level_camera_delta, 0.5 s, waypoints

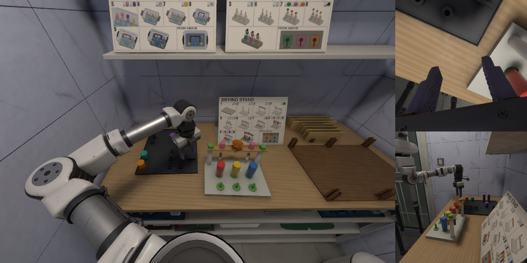R -44 472 406, 0 100 0, 77 0 63, 52. Base. Camera 636, 0 65 76, 100 0 0

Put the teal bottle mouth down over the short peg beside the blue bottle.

R321549563500499501500
